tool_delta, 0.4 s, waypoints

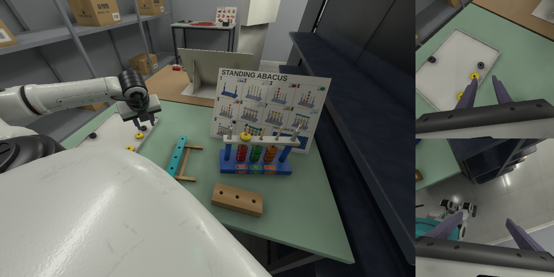R 366 206 -200, 0 100 0, 70 0 -72, 128. L -264 405 504, -25 87 43, 87 0 50, 44. Base. Head 46 44. Camera 492, 0 69 72, 100 0 0

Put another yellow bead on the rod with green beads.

R500500500 L519458542506501489500 B500500500
